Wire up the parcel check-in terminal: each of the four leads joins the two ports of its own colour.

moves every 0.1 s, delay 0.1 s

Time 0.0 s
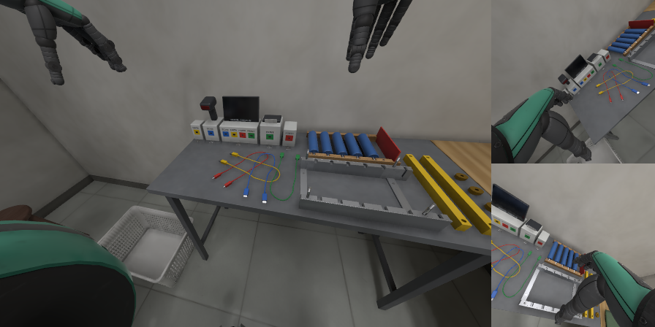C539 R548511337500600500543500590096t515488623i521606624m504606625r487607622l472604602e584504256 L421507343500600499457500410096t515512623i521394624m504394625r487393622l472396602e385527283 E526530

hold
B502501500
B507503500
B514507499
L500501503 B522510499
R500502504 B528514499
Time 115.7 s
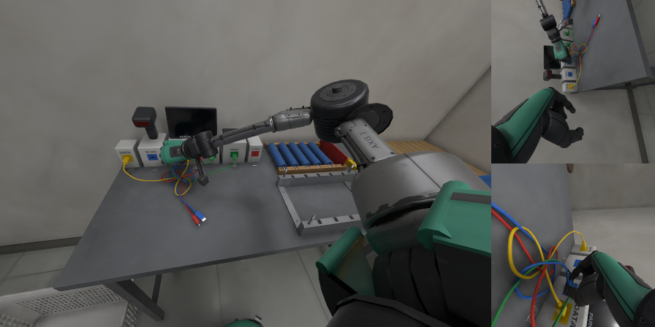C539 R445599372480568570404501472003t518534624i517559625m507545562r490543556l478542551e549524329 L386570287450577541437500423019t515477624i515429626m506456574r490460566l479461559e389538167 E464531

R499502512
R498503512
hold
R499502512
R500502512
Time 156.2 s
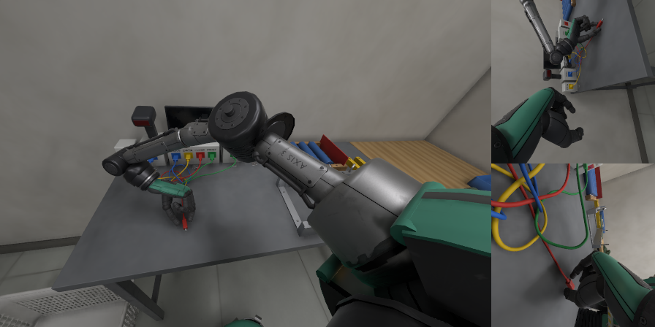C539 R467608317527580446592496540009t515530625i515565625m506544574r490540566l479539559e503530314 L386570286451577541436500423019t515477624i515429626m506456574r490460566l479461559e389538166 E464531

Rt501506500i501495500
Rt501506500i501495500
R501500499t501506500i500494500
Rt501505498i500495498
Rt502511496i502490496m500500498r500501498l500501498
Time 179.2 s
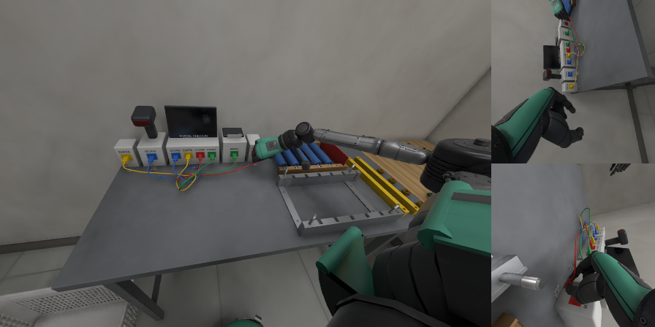C539 R523601380481583552406500465000t514536624i516559625m507545562r490543555l478542550e603535304 L386570286451577541437500423019t515477624i515429626m506456574r490460566l479461559e389538166 E464531

R498506494500505500500t502510497i502491497r500500501
R499507497t502511497i502490497
R500508497t502512497r500500499
R501507497t501513496i501489496
R501505496m500500499l500500499
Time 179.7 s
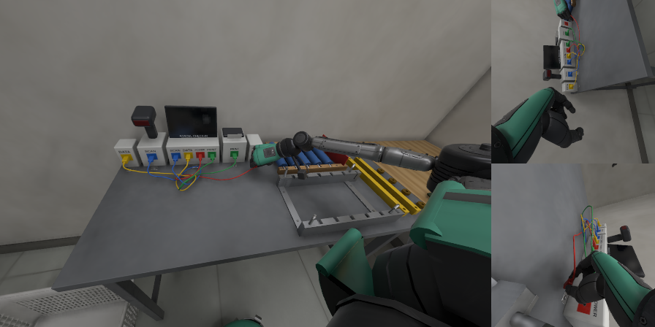C540 R522605377485584553404500472001t515536625i516559625m507545563r490543557l478542551e604535302 L386570286451577541436500423019t515477624i515429626m506456574r490460566l479461559e389538166 E464531

R501503496t502512496
R501503496i502489497
R501504497
R501504497
R500503497
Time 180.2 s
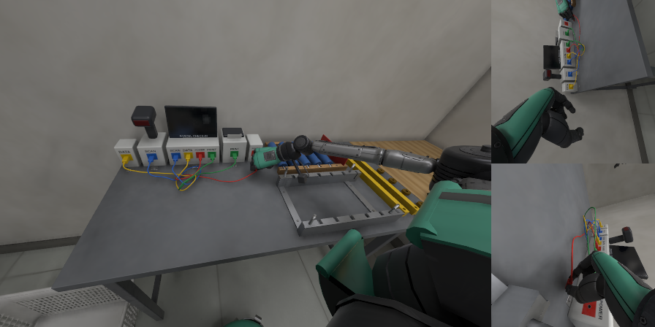C539 R523608375485584553404500472000t514537625i516559626m507545562r490543556l478542551e605536301 L386570286451577541436500423019t515477624i515429626m506456574r490460566l479461559e389538166 E464531

R500502498
hold
hold
R500500500
hold
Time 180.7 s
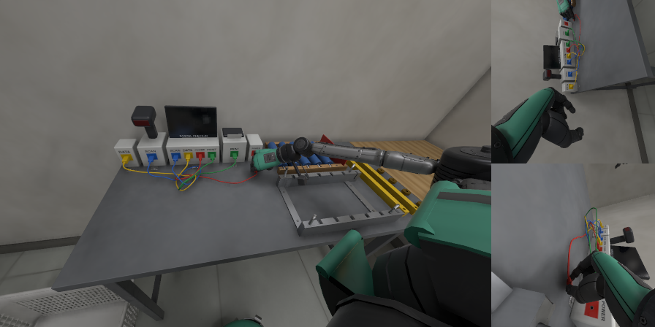C540 R523609374485584553404500472000t514537624i516559626m507545562r490543556l478542551e605536301 L386570286451577541437500423019t515477624i515429626m506456574r490460566l479461559e389538166 E464531

hold
hold
hold
hold
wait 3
Rt502510497i501490496
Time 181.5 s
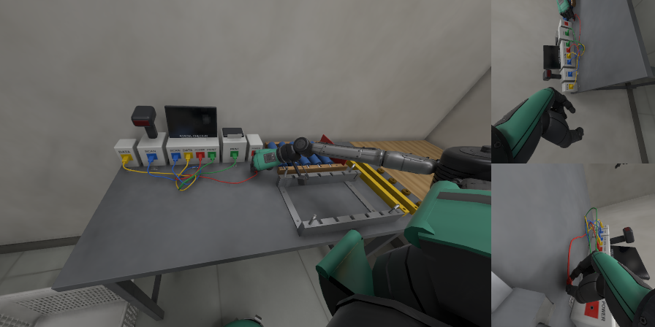C540 R523609374484584553404500472000t514537624i516559626m507545562r490543556l478542551e605536301 L386570286451577541436500423019t515477624i515429626m506456574r490460566l479461559e389538166 E464531

R500502499t503509497i501491497
R500503499t503508497m500500501l501500501
R500504500t502508498i501492498r500500501
R500503501t501507498m500500502
hold
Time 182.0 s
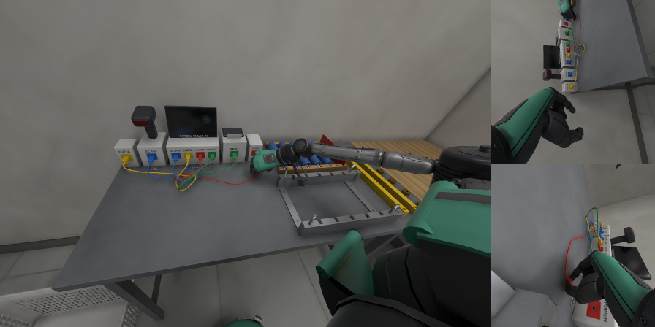C540 R523610374484584553404500472000t515536625i516559626m507545563r490543556l478542551e605536301 L386570286451577541437500423019t515477624i515429626m506456574r490460566l479461559e389538166 E464531

R500502501i501493498r500499501l500499501
Rm500500501
R500503501
hold
Rt501507498m500499501r499500501l501500501
hold
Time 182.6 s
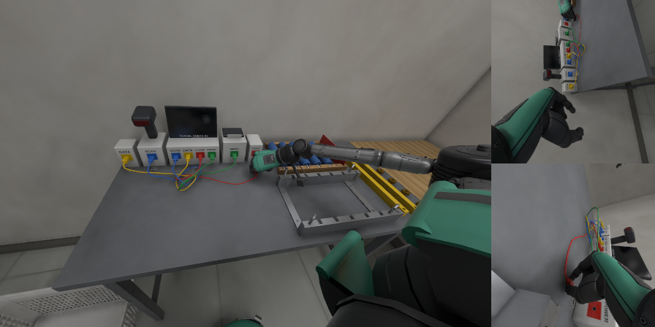C539 R523610374484583553404500472000t515536625i516559626m507545565r490542558l478541552e604536302 L386570286451577541437500423019t515477624i515429626m506456574r490460566l479461559e389538166 E464531

Rr500500501
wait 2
R501502501t501509497i501491497m500500501
Rt502516495i503485495
R501501501t503522492i504478491m500501499r500500499
R501500501r500501498l500501499
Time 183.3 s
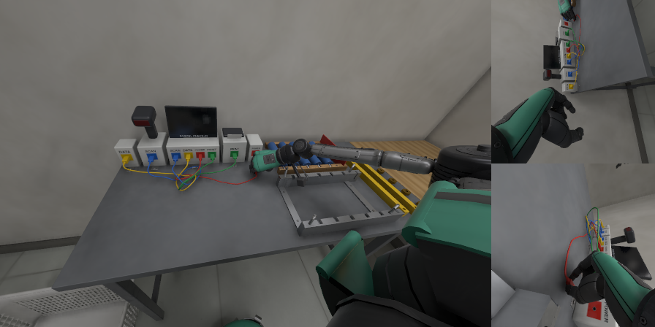C539 R523610374484583553404500472000t515537624i516559626m507544566r490542559l479541553e605536302 L386570286451577541436500423019t515477624i515429626m506456574r490460566l479461559e389538166 E464531

R501498501i503477490m500501498l500501498
R501494501500499500500i503478490m500500498
R503487503500497500500r499500499
R504481507501496500500
R505480512501496501500t505522491i504479491
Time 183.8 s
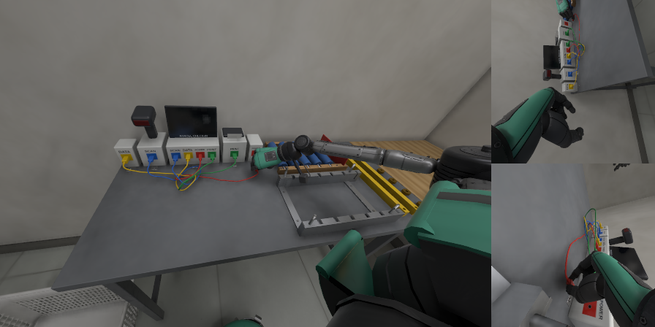C540 R523606375483583552405500469000t513537624i516558625m507545563r490543557l478542551e605536301 L386570286451577541436500423019t515477624i515429626m506456574r490460566l479461559e389538166 E464531

R505484514501495501500
R503489514501496501500
R502495511501497500500t503516494i502485494m500501499r500501499
Rt502510497i502490497
hold
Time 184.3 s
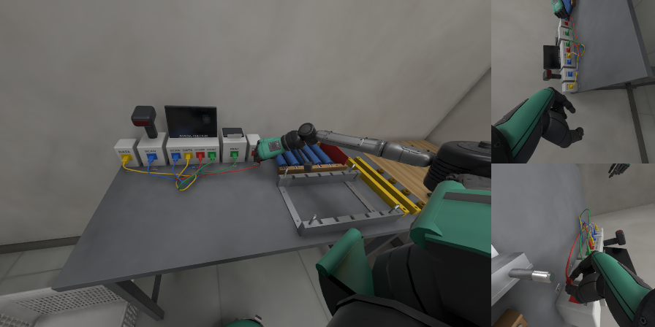C540 R525600381478582553407499463000t515537624i516559625m507545563r489543556l478542551e603535303 L386570286451577541436500423019t515477624i515429626m506456574r490460566l479461559e389538166 E464531

R500500500t501510497
Ri501488496
hold
hold
R500498500503503501500
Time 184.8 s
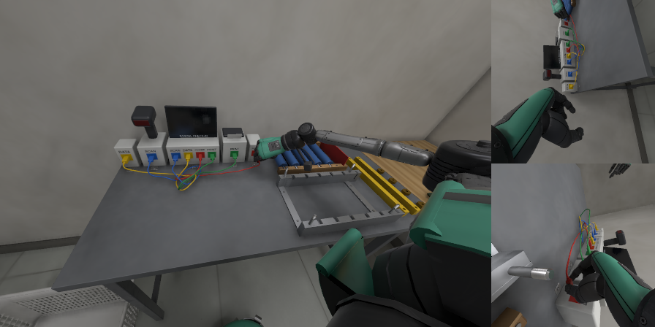C540 R525601382478582553407499463000t516537625i516559626m507546562r490543556l478542551e603535303 L386570286451577540437500423019t515477624i515429626m506456574r490460566l479461559e389538166 E464531

R499497501506505501500
R499496503507506501500
R498496504506506501500
R499498503
R499499502t499510497
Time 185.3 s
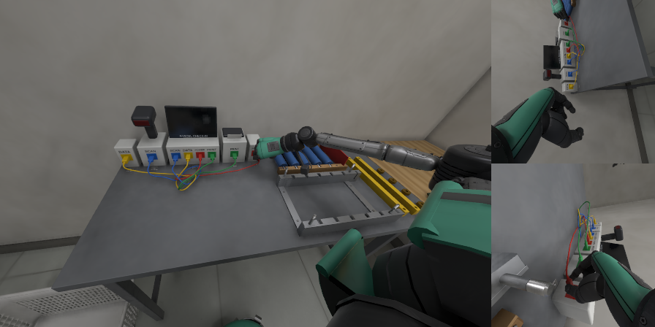C540 R524599383482577561404501471000t516537625i516559626m507546562r490543556l478542551e605535301 L386570286451577541437500423019t515477624i515429626m506456574r490460566l479461559e389538166 E464531

hold
hold
hold
R499500500
R499500501
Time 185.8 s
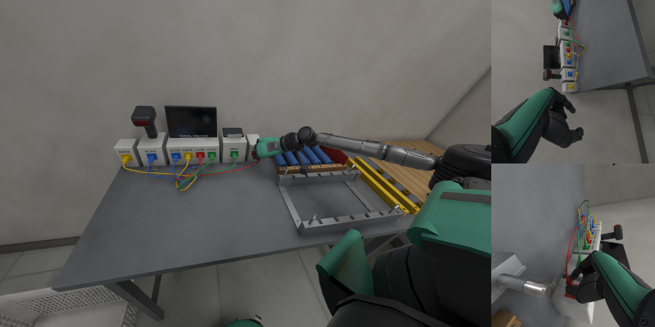C540 R524599384482577562404501471001t514537625i516559626m507546562r490543556l478542551e605535301 L386570286451577541436500423019t515477624i515429626m506456574r490460566l479461559e389538166 E464531

R499500503
R499500504
R499500504
R499500503
R499499503
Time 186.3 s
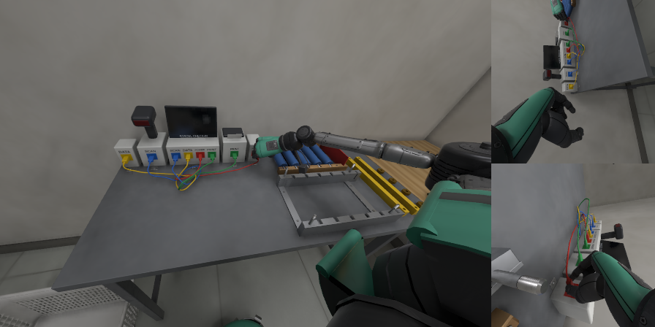C540 R523599385482577561404501471001t515537625i516559626m507546562r490543556l478542551e604535303 L386570286451577541436500423019t515477624i515429626m506456574r490460566l479461559e389538166 E464531

R499499503t500513496i502486495
Rt501515495i503484494
Rt500517494i503482493
R500500502t501519493i504480492
Rt501521492i504479491
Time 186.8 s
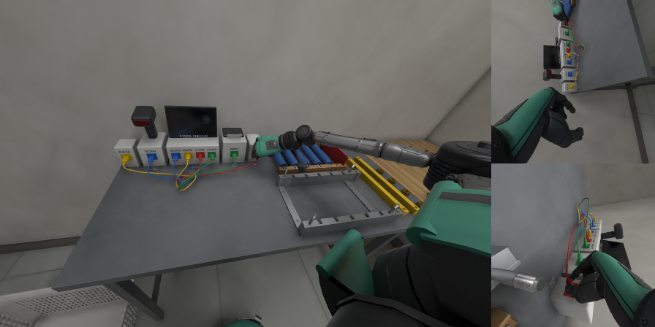C539 R523599386482577561404501471000t515537625i516558626m507546562r490543556l478542551e603535303 L386570286451577541437500423019t515477624i515429626m506456574r490460566l479461559e389538166 E464531

Rt501522491i504478490
hold
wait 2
Rt502525489i505474488
R500499502t503533484i507467483
Rt503534483i507466482
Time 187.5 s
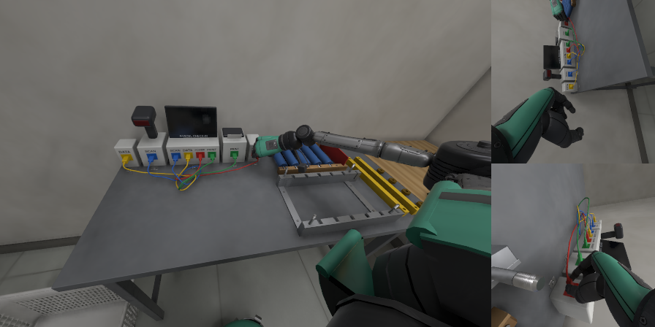C539 R523599386482577561404501471000t515537624i516558625m507546562r490543556l478542551e603535303 L386570286451577541437500423019t515477624i515429626m506456574r490460566l479461559e389538166 E464531

R500500503i507466481
R500500503
R500500503
R500499504
hold
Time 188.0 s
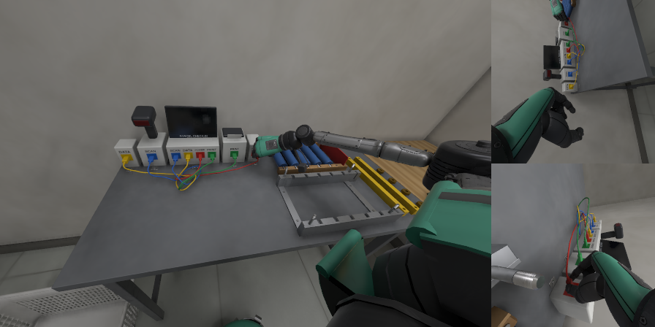C539 R523599386482577561404501471000t515538624i516558625m507546562r490543556l478542551e603535304 L386570286450577541437500423019t515477624i515429626m506456574r490460566l479461559e389538166 E464531

R500500505
R500500506
R500500506
hold
R500500505
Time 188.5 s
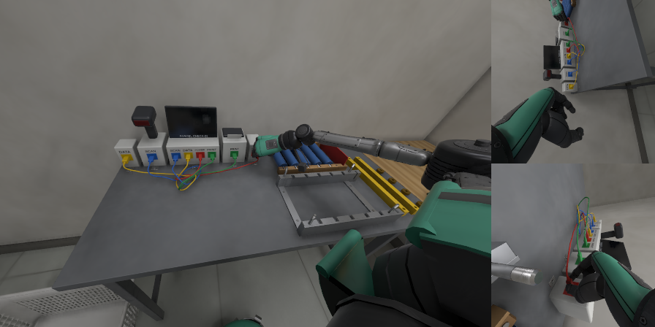C539 R523599387482577561404501471000t515538624i516558626m507546562r490543556l478542551e603535304 L386570286450577541437500423019t515477624i515429626m506456574r490460566l479461559e389538166 E464531

hold
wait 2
R500500505
R500500506
R500500507
R500500508501501501500
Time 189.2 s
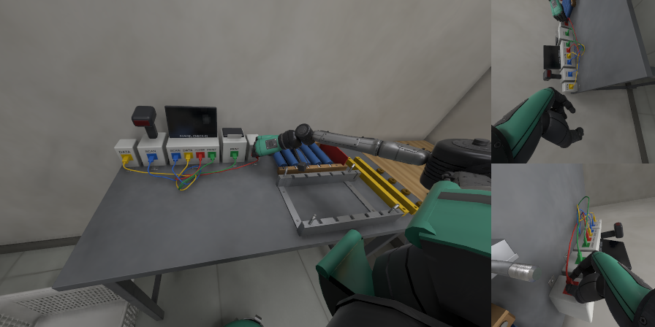C539 R523599388482577561404501471000t515538624i516558626m507546562r490543556l478542551e602535305 L386570286451577541437500423019t515477624i515429626m506456574r490460566l479461559e389538166 E464531

R501500508
R501499508501501500500
R501499509
hold
hold
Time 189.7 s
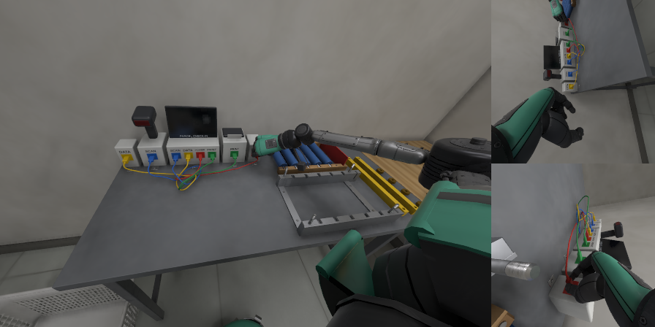C539 R523599388482577561404500471000t516538624i516558626m507546562r490543556l478542551e602535306 L386570286451577541437500423019t515477624i515429626m506456574r490460566l479461559e389538167 E464531

R501500509t503533483i506466482
hold
R501499506
R501499502
R500499500
R500499498
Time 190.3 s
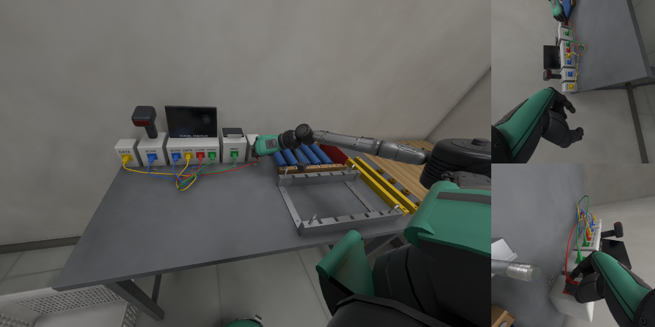C539 R523599388482577561404501471000t516539624i517559626m507546562r490543556l478542551e602535305 L386570286451577541436500423019t515477624i515429626m506456574r490460566l479461559e389538166 E464531

R500499497
hold
R500499498
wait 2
Rt502518493i503482493
R500499499t501500500i500499500
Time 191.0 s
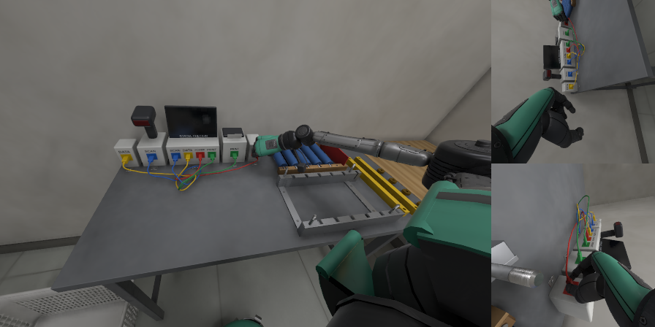C540 R523599387482576562404501472000t515538624i516559626m507546562r490543556l478542551e603535304 L386570286451577540436500423019t515477624i515429626m506456574r490460566l479461559e389538166 E464531

Rt500499500i500501500
R501497497t500499500i499501500
R503489492t500499499i500502499
R506479486t500498499i500502499
R510468479t500491500i499508499m500499504r500498503l500499501
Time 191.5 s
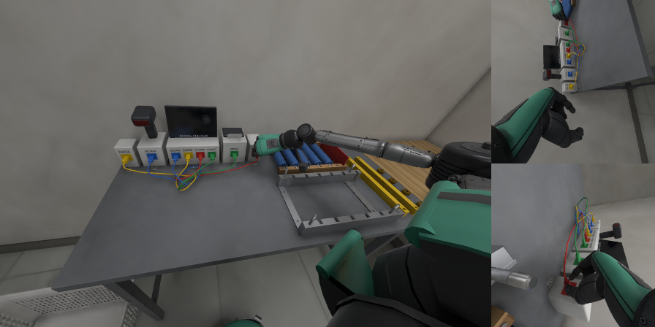C540 R524597385482577562404501472003t515536624i516561626m507546562r490543556l478542551e604535302 L386570286451577540436500423019t515477624i515429626m506456574r490460566l479461559e389538166 E464531

R514460474t500488500i499510500m500500505r500499503l501498505
R518456471i499507500m499499508r500498506l500499504e519509466
R520458470m499499508r500499504l500499503e517510467
R520462472l500500502e514512468
R519468475r500500502e511508473
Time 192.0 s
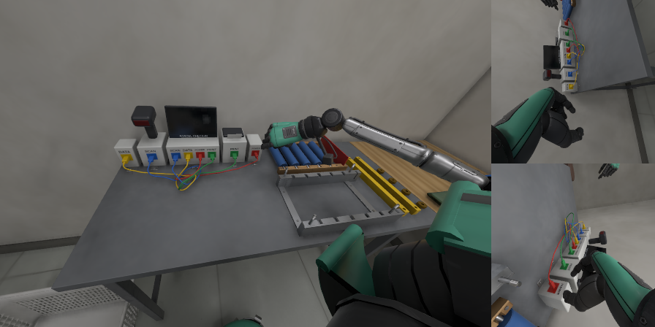C539 R532577372483576562404501472018t515524624i515571625m506544572r490541562l478540555e613538287 L386570286451577541436500423019t515477624i515429626m506456574r490460566l479461559e389538166 E464531

R516475480m500500502r500500502l501500502
R512482486r500500502
R507490493r500500502l500500502
Rl500500502
hold
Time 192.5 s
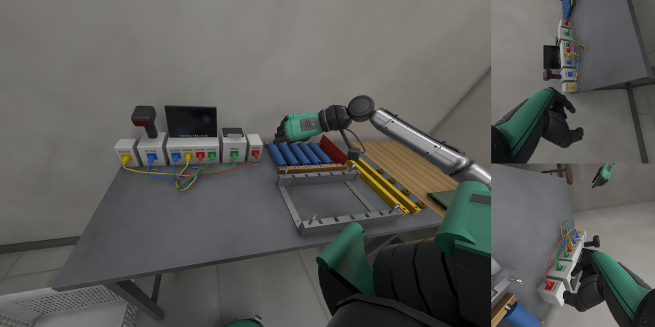C540 R538567364482576562404501472019t515523624i515571625m506543574r490541565l478540558e617541277 L386570286451577541436500423019t515477624i515429626m506456574r490460566l479461559e389538166 E464531

R499500500r500499501
hold
hold
hold
hold
